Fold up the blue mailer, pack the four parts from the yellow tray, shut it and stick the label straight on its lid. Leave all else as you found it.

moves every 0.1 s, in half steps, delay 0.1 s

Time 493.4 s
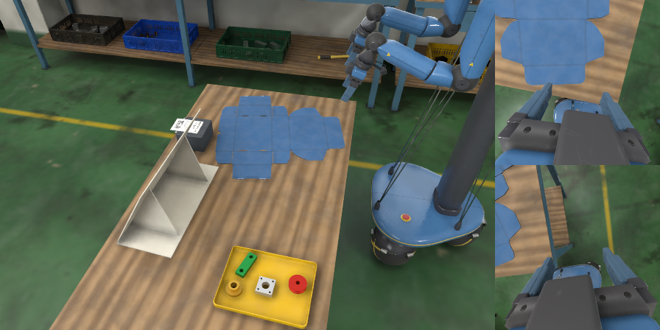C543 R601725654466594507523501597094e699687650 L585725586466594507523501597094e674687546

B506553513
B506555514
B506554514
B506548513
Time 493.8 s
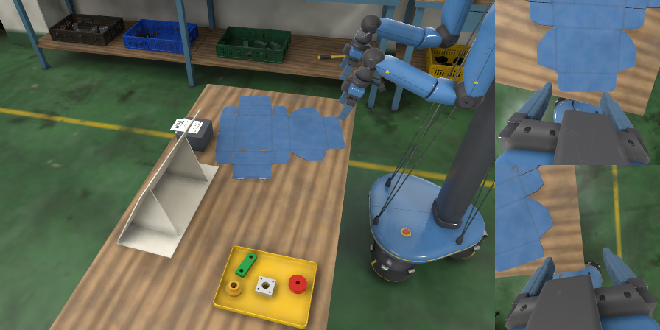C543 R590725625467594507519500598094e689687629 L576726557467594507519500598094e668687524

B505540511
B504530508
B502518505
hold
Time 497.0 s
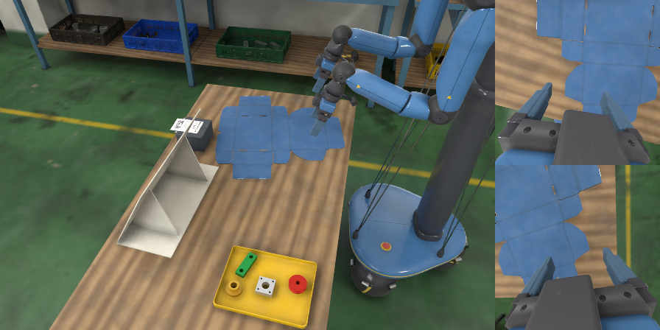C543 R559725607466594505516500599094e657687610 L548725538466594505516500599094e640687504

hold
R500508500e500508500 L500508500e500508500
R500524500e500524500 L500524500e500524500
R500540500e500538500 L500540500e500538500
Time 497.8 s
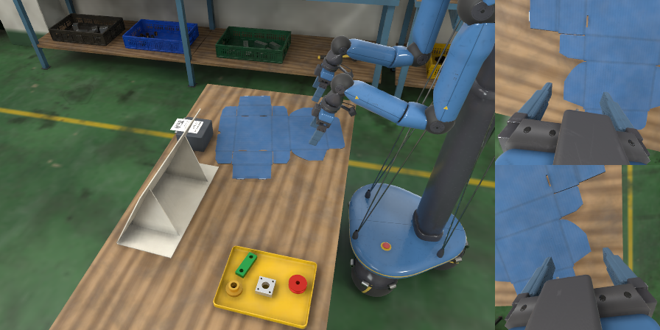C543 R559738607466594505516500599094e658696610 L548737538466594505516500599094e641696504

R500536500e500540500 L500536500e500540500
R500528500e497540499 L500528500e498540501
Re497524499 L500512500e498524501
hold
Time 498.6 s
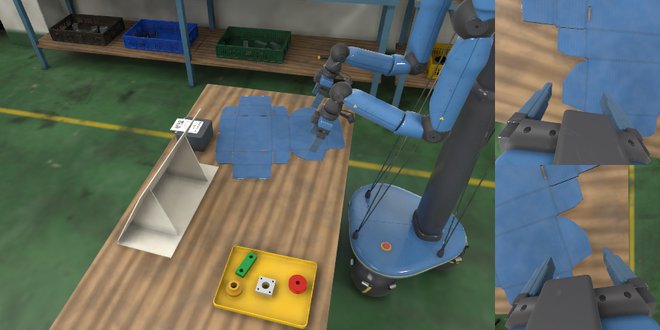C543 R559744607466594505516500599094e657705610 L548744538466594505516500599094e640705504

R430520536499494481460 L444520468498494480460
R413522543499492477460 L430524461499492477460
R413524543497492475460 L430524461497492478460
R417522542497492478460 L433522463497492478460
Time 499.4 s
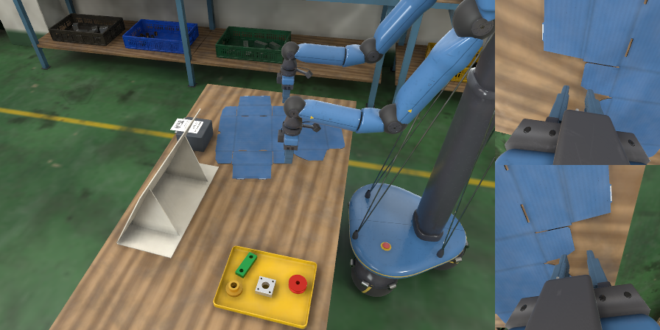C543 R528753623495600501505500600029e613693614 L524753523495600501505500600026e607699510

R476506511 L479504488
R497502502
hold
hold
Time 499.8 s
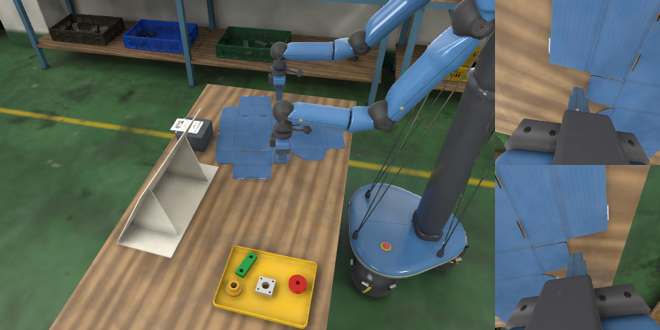C543 R522754625500600500504500600000e602685617 L519754521500600500503500600000e599695510

R502500499500500500500 L501500502500500500500
L498504501
R498514501 L497514502
R500526500 L495526503500502500500
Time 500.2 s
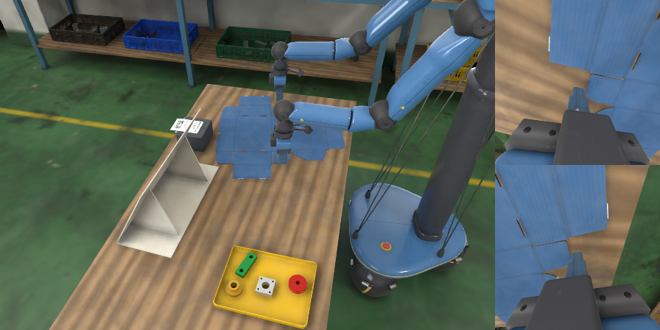C543 R523754625500600500504500600000e602685617 L520755521500600500503500600000e599695510

R502532499 L496532505
R500530500 L498530504
R501520502500502500500 L499520503
hold
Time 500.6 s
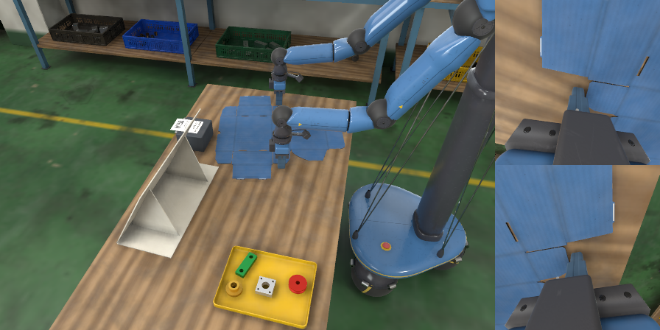C543 R523760625500600500504500600000e600684617 L519761522500600500504500600000e598694510

hold
R497504499 L497504502
R496502498 L495502503
R495502489 L495502513
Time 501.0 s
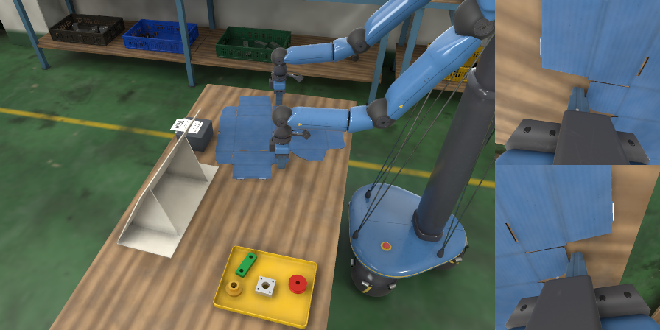C543 R523760625500600500504500600000e600683617 L519761522500600500504500600000e597693510

R495500482 L496500519
R497494485 L499494516
R500484493 L500484507
R499470488 L502470511
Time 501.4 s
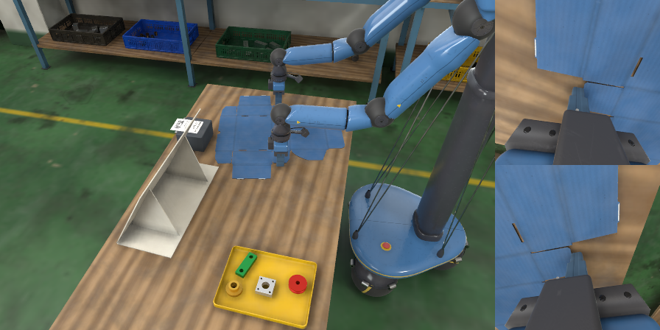C543 R522760624500600501505499600000e599683616 L518760524500600499504501600000e596693511

R500462483 L503462515
R500462478 L502460520
R501468480 L502468520
R502492499 L500492500
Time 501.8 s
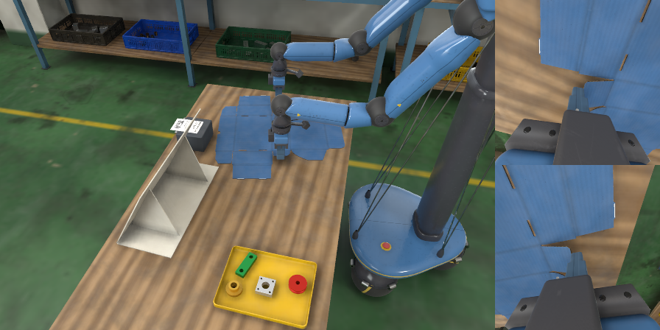C543 R522752621500600501505499600000e601684615 L518752526500600499504501600000e597693512

R502516520 L498514480
R500516522 L498514480
L500504490
R503498501
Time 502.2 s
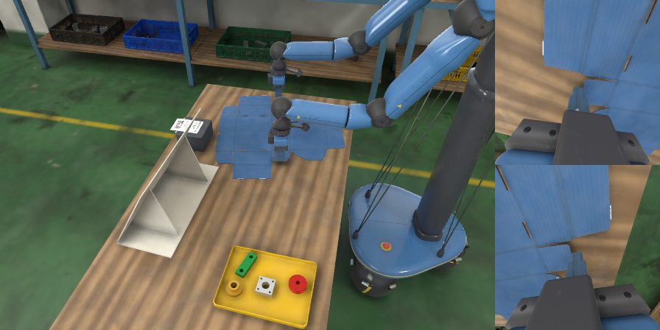C543 R522753624500600500505500600000e601684616 L518753524500600500504500600000e597693511

hold
hold
hold
R501528504486498500500 L501526497516500499500
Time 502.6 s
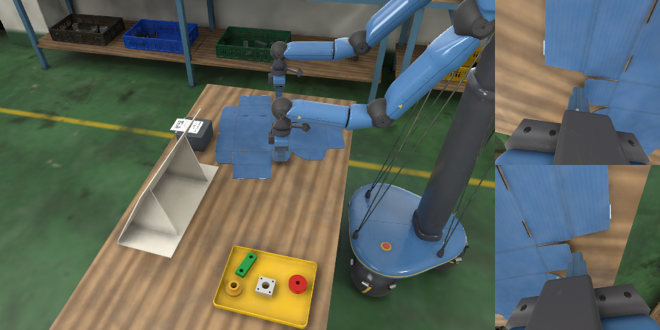C543 R522753624500600500504500600000e601684616 L518753523500600500504500600000e597694511

R500548507470498502500 L501548497530500498500
R500534500465500502500 L501534504535500498500
R498506487468500503500 L500506514533500499500
R499492484472500502500 L501492516529500500500
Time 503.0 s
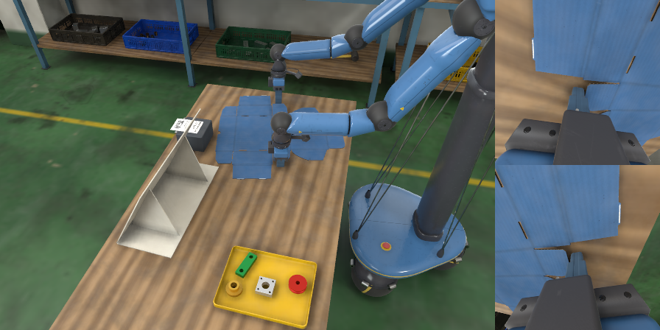C543 R522760624500598479503521598000e598682621 L518760524501598521504479598000e597694507

R501486487477500501500 L503488512523500499500
R501478484486500500500 L503480515
R501474480 L504472519
R499470474507500500500 L504468527493502500500
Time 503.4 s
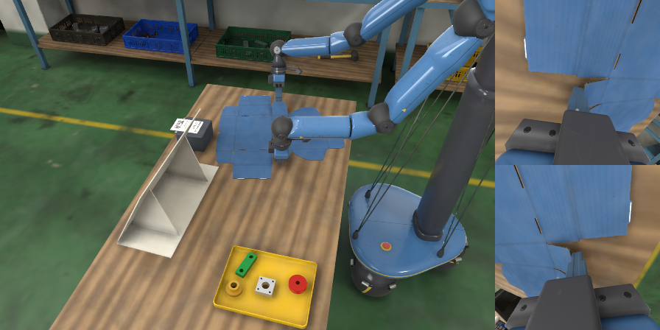C543 R522756621499594466503534594000e598680624 L518756526501594533504467594000e597694505

R498470465516500499500 L504470534486502500500
R498474455523502499500 L503474544478500500500
R499476452528502498500 L503474547474500501500
R498480448522500500500 L503480554477502501500
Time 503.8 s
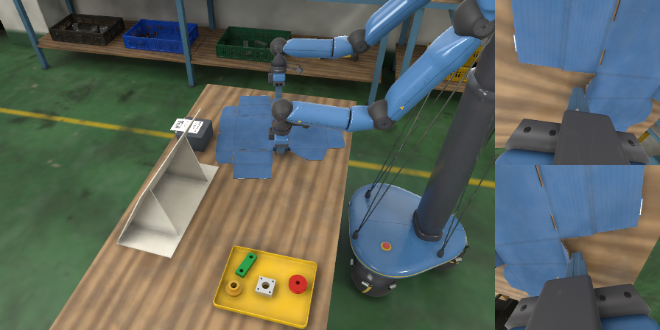C543 R522749614499598479504521598000e601684618 L518749534501598521504479598000e597694509

R498488443513500501500 L504488558486500500500
R498504441500500500500 L505502560499500498500
R498518441490500500500 L504516558509500499500
R497532449488500501500 L503534551512500499500
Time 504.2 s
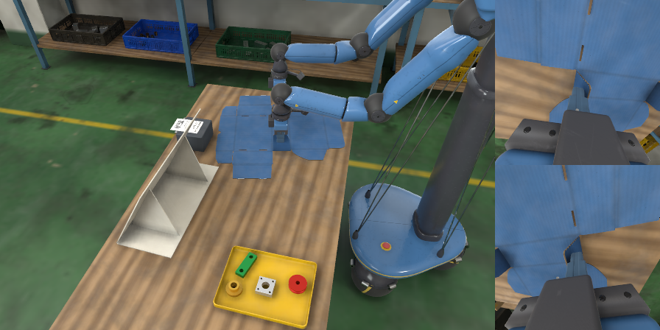C543 R521748602499599485504515599000e601685611 L519748546501599514504486599000e596692516

R496542459490500500500 L501544540512500499500
R499544474 L501544526
R501532487498500501500 L501532512
R500484500501500502500 L500482500498500501500
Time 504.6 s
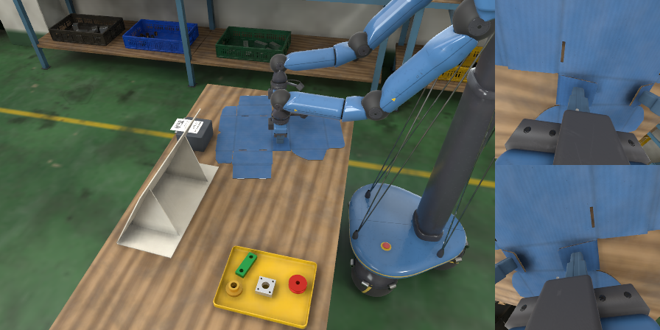C543 R521757594500598480504520598000e599683608 L519757554501598520504480598000e595691518

R501434512506500501500 L500432490496500501500
R502418520516500499500 L501418480487500502500
R505426525525500497500 L501428473475500503500
R502436538525500497500 L497438461474500501500
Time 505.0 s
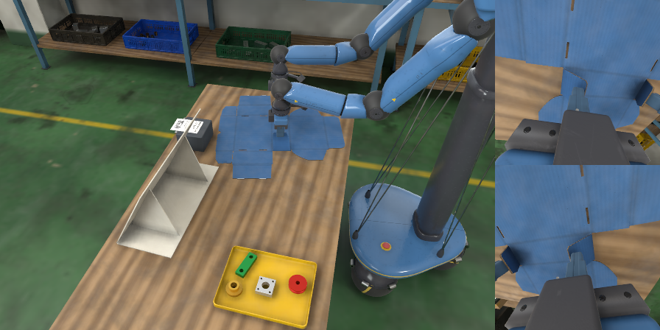C543 R521745597499599488504512599000e601685608 L519745551500599513504487599000e595691518

R506448552520500498500 L496446452478508500514
R525470553513502501500 L498468465488544501508
R547490550505504504500 L499490488496582501513
R557498548501504504500 L502498499497600499500
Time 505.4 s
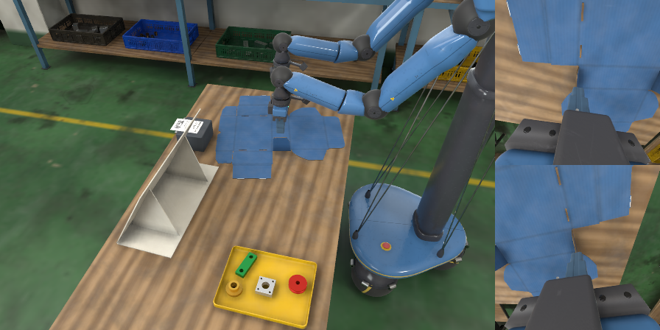C543 R524736607499600500505500600000e603686608 L519736543500600501527499596000e594691519

R559500547501504504500 L501498502498602501516
R559502547 L501498502500602500500
R556502546502504503500 L500500500500604500506
R555500545501504504500 L499500498500604500500
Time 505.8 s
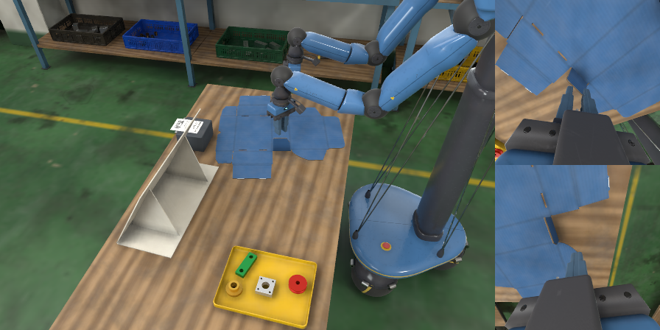C543 R537736618495600501507500600000e616695612 L519736544500600500587500550024e594690519

R556500546501504504500 L502500499500602500506
R556500546501504504500 L502498499500602500500
R556500546501504504500 L501498502500604500507
R556500546501504502500 L500498500500604500500
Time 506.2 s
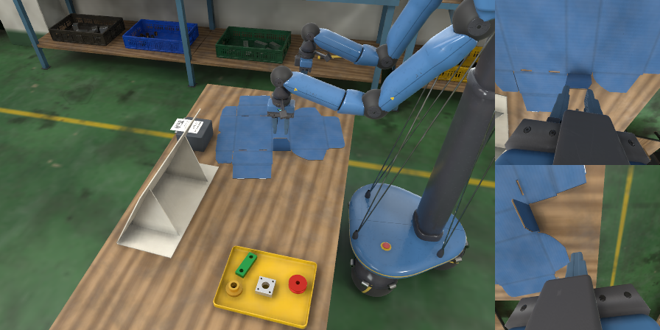C543 R549736628491600501511500599000e628700615 L519736543500600500596500474037e594690519

R556500546501504502500 L500500500501604502506
R558500545501504504500 L500500500501602502500
R558500545501504504500 L500500500500602500506
R556500546502504503500 L500500500500602500500
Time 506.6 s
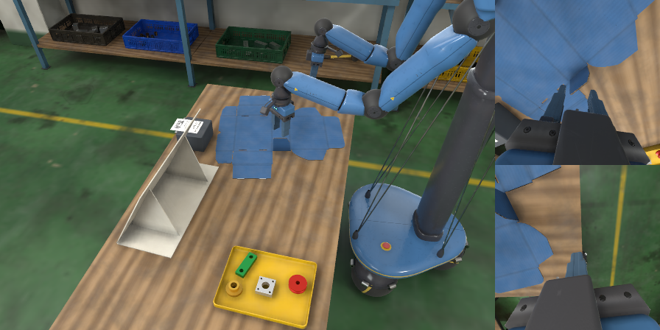C543 R562736638488599501514500599000e640703616 L519736544500600500549500413049e594690519

R552500544502504503500 L500500500500596500500
R533500526 L500500500500560500500
L500498500
R500500500
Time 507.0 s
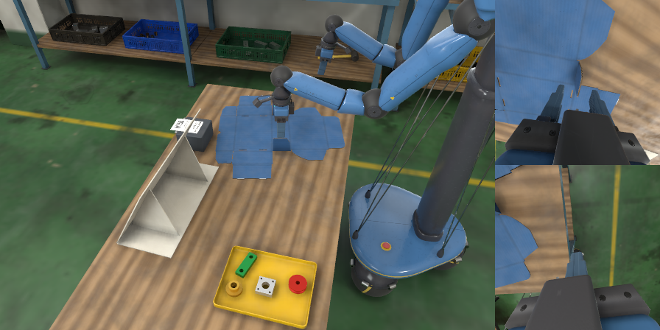C543 R571735646486599502516500599000e648705615 L519736544500600500496500400050e594690519

L500500500500500500500
hold
L502506499500500500497
L503540501
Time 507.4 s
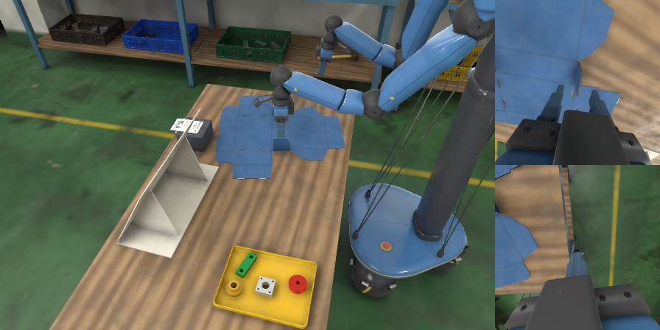C543 R570736646486599503516500599000e648705615 L519736544500600500496500400050e594690519

L503576501501500502480
L502582503
L501568504
L501538504
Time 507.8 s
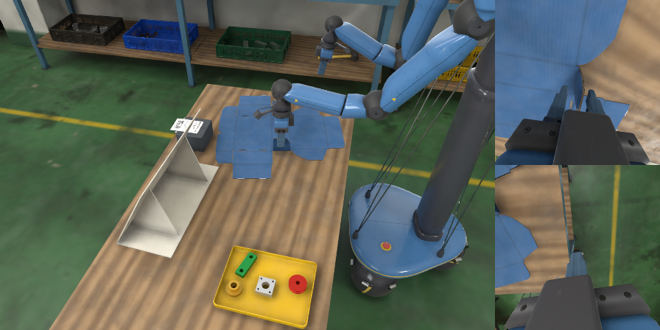C543 R571736646486599503516500599000e648705615 L519751544500600500495500400031e595691519

hold
hold
L502498499498500501470
hold
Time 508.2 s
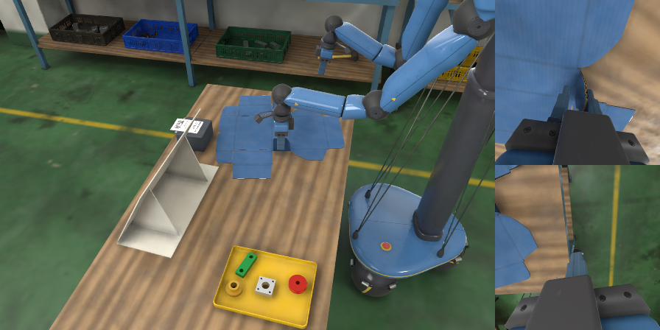C543 R571736646486599503516500599000e648705615 L519754544500600500495500400023e595691519

L499500498500500500500
hold
L504500502500498500500
L532498512500488500500
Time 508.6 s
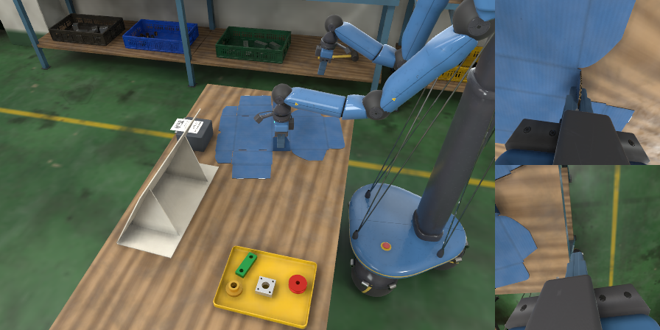C543 R571736646486599503516500599000e648705615 L519754544499600500496500400007e595691519

L562498523500476500500
L574498530500468500500
L574498530500466500500
L571500529502464499500
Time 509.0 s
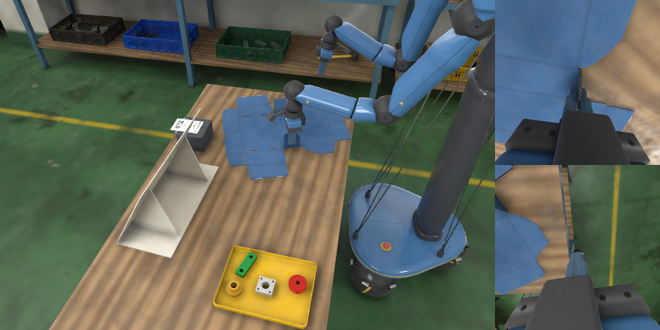C543 R570736646487599503516500599000e647705615 L532753550499600500515500401007e605696519

L568500531501464497500
L564500534499464498500
L563500535500464500500
L560500534502464499500
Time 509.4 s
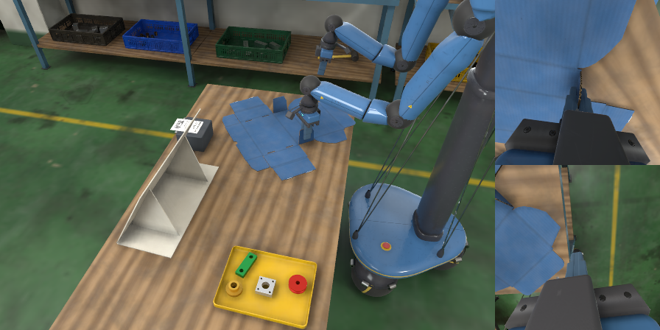C543 R570736646487599503516500599000e648705615 L547753557499600499542500409007e615700518

L555500535502464499500
L551500535500464500500
L547500536499464498500
L539500536501464497500
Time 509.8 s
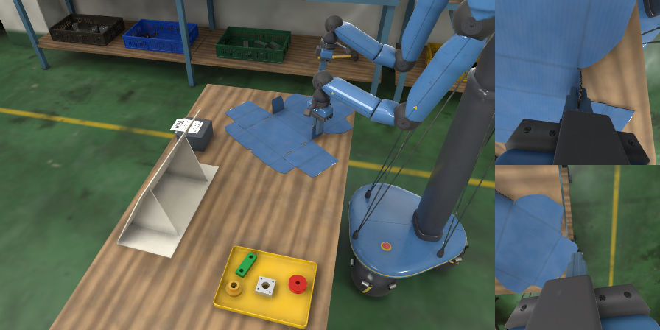C543 R571735646486599503516500599000e648705615 L558753565499600499566500424007e622702518

L535500537502464499500
L532500536500464500500
L528498537500464500500
L523498537502464499500
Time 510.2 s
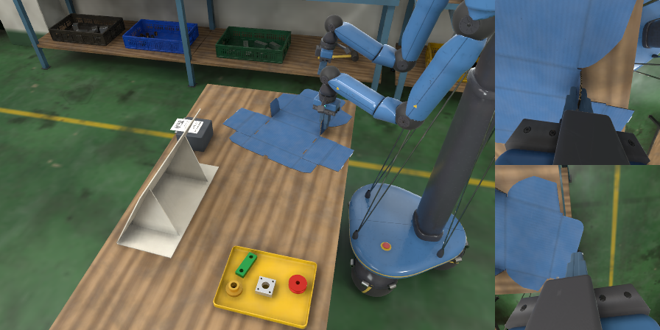C543 R570736646487599503516500599000e648705615 L566754573500600499584500446007e625703519

L519500538502464499500
L513500537500464500500
L508498536500464500500
L502498535500464500500
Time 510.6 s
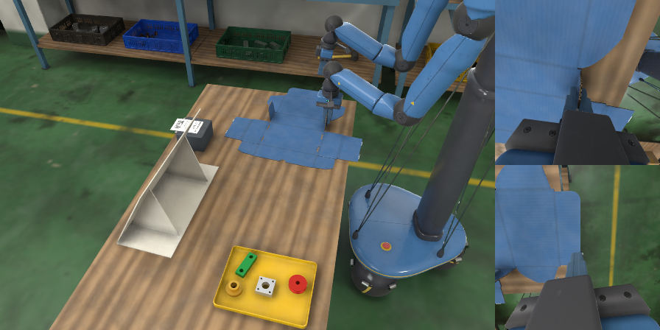C543 R571736646486599503516500599000e648705615 L569754581500600499596500471007e624702523

L499498534500464500500
L494500533500464500500
L488500532502464499500
L485498532502464499500
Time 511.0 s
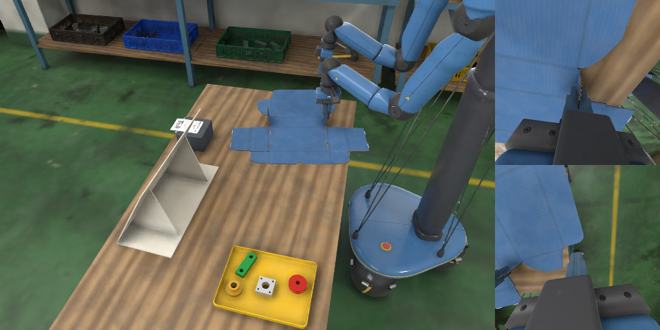C543 R571736646486599503516500599000e648705615 L568754589500600499600500499007e621700528

L483498531500464500500
L476500529500464500500
L470500528501464502500
L468498527501464502500
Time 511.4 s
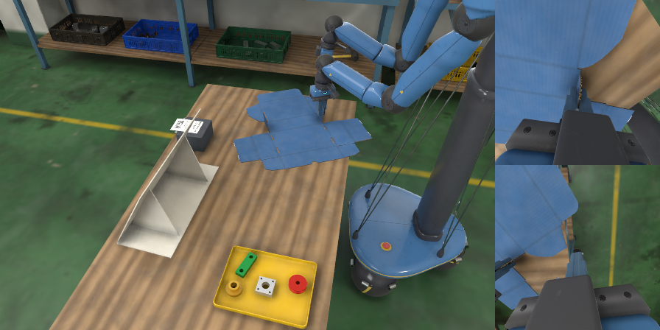C543 R571736646486599503516500599000e648705615 L564754596501600500596500526007e616696534

L465498524500464500500
L461498522500464500500
L457498522500464500500
L453498520500462500500
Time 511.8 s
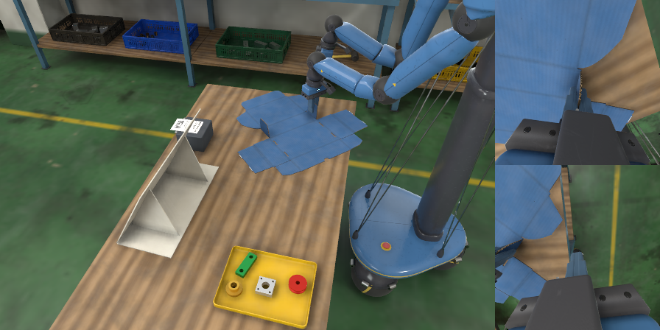C543 R570736646486599503516500599000e648705615 L556754601501600499585500552007e609691540

L452498518501462502500
L450498515501464502500
L446500513500464500500
L445500511500464500500
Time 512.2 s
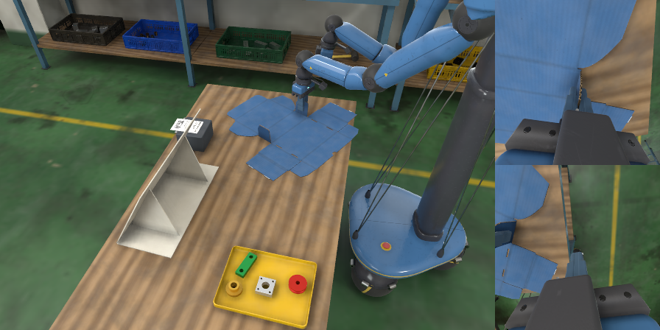C543 R571736646486599503516500599000e648705615 L544754604501600500567500574007e600683547

L448500509501466502529
L467500505500480500500
L488500501500494500500
hold
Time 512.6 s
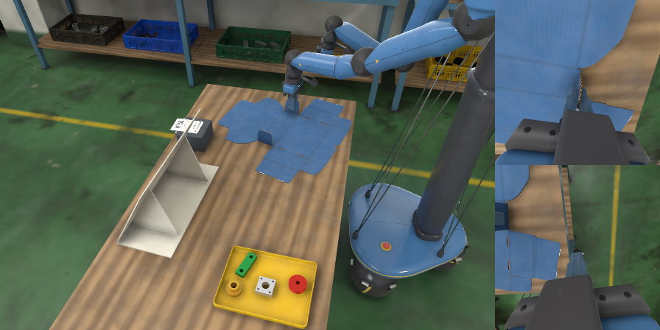C543 R570736646486599503516500599000e648705615 L536753606501600500552500586007e590671553

hold
hold
L501494502500500500512
L502466503
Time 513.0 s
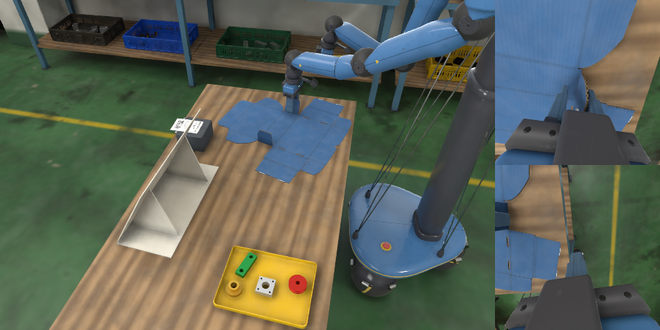C543 R571736646486599503516500599000e648705615 L536753606501600500551500586042e590671553

L502434503500500500512
L504420502
L504422502
L503452501
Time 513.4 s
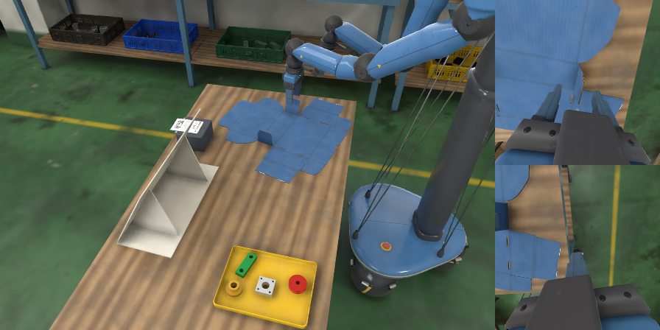C543 R570736646486599503516500599000e648705615 L536740607500600500551500586060e593675551

L501484502
hold
hold
hold
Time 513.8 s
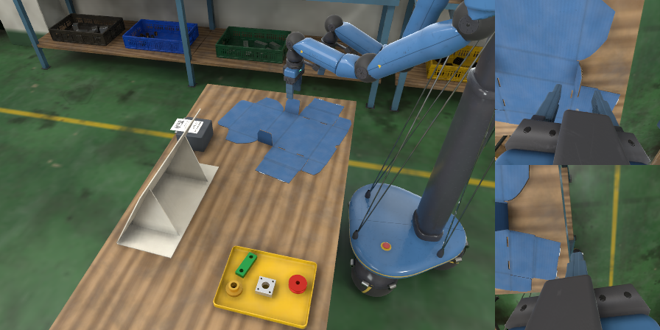C543 R570736646487599503516500599000e648705615 L536736607501600500551500586060e593675551

B499506494
B498517483
B498529472
B497539463
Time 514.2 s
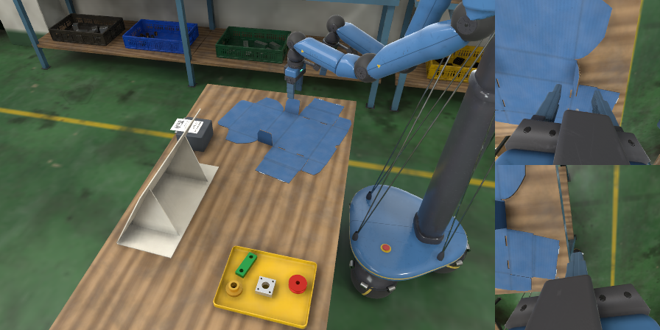C543 R574736645487599503519500598000e649705612 L538736608501600499554500584060e593675550

B496547455
B496553448
B497556445
B497556444
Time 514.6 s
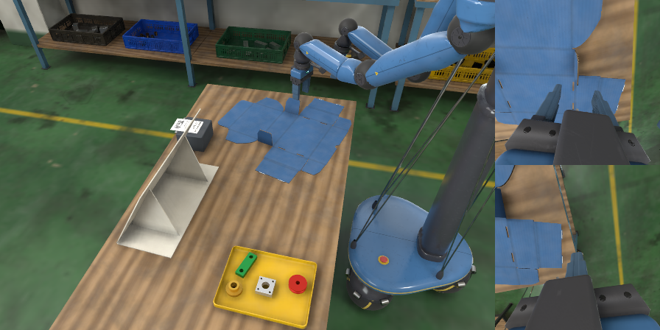C543 R585735636487599505533500594000e655705595 L545736604500600500566500575060e591675540

B497553446
B497549451
B497542459
B497532468
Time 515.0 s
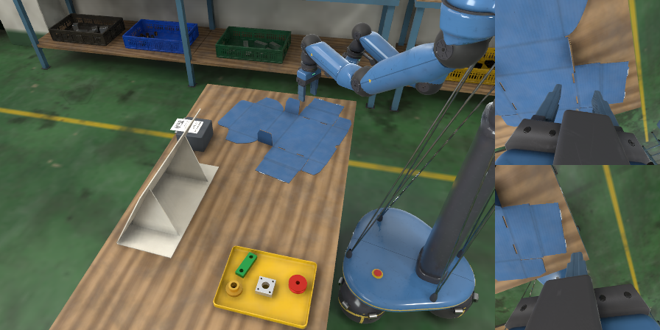C543 R596735625488599507547499588000e658705573 L551736600500600500577500564060e587675530

B498521478
B499510490
hold
hold
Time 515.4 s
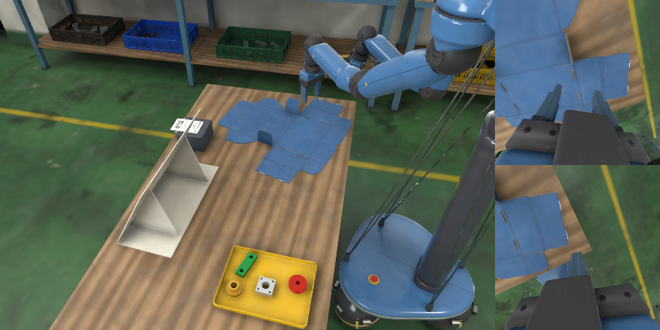C543 R599735621489599508552499585000e659705564 L553736598500600500580500560060e584675525

hold
hold
hold
R496512455501494497500 L473500478500484500504
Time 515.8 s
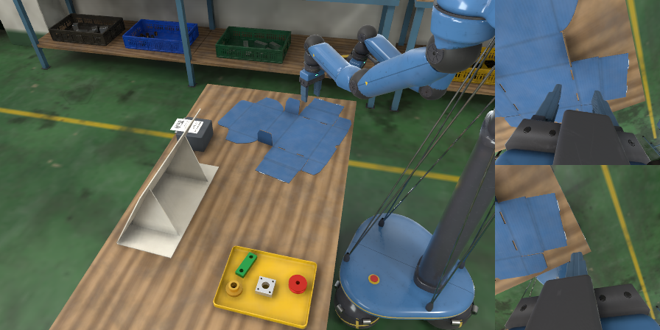C543 R600736622488599507552500585000e659705564 L553736599500600500580500560060e585675526

R492526414499486496500 L446502460500470500507
R490530398499484496500 L436504452500466500500
R490530398498484497500 L436504452501466502512
R489530399498484497500 L443508452501468502500
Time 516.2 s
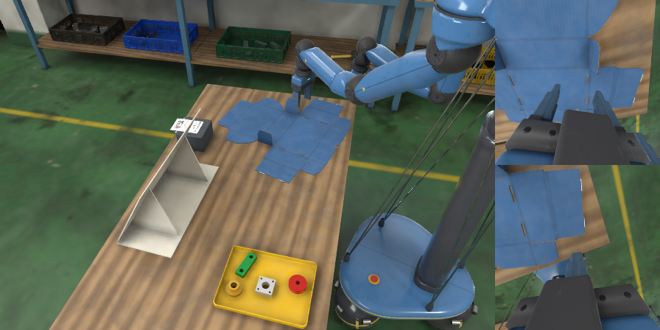C543 R598741604491599506544498590000e665705557 L542736591500600500566500575071e581678521

R486528398498484497500 L452516451500474500507
R483526398497484495500 L469528451500484500500
R479526398495484493500 L485540450500492500508
R475526400495486493500 L492546450
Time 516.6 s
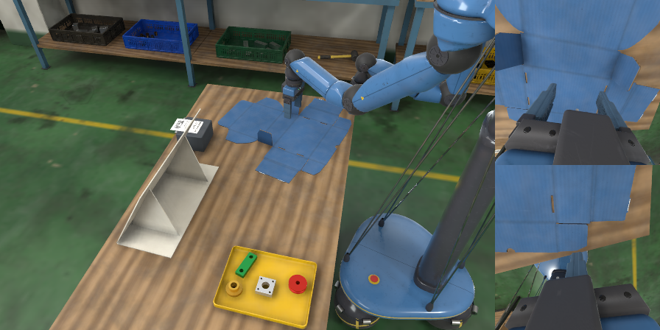C543 R595747582494600504533498594000e672705553 L533741580500600500552500585085e578682514

R474524399495486493500 L494548448500500500507
R476522398494486495500 L495548447
R476520405495486496500 L496546452
R485514443496492498500 L497528471
